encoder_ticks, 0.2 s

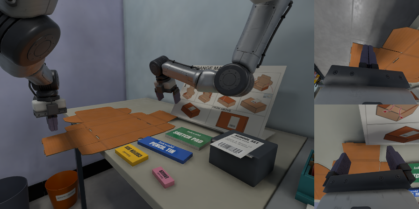R joints 8 -10 -3 96 -33 -102 82, 448 -221 104, 2 -39 -92, -100 -8 1, 94. L joints 42 20 -49 48 44 -74 20, 592 259 36, 0 0 -100, 2 -100 0, 0. Torso joints 499. Base. Camera -85 368 260, 70 -67 -23, -69 -72 1
2135,1936,2016,3136,1667,888,2977,94,2524,2271,1490,2600,2552,1207,2273,0,499,0,0,2048

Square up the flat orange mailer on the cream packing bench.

2137,1931,2024,3116,1692,904,3097,94,2524,2272,1490,2601,2552,1207,2274,5,499,0,0,2048
